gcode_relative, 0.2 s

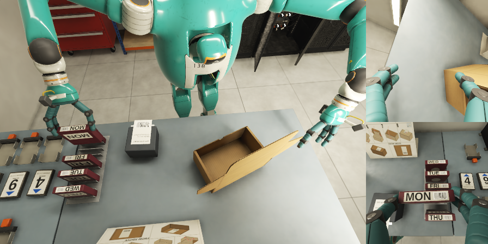R 309 -531 221, 55 -9 -83, -16 -99 0, 98, tips 0 -59 146, 12 56 147, -12 56 147. L 547 250 125, 34 -38 -86, 2 -91 41, 114, tips 0 66 145, 12 -65 147, -12 -65 146. Base. Camera 690 -252 717, -52 12 -85, 27 96 -3

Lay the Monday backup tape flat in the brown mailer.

T1 G91 G1 X17.1 Y48.7 Z6.7 A0.0 B2.4 C2.1 S83.1
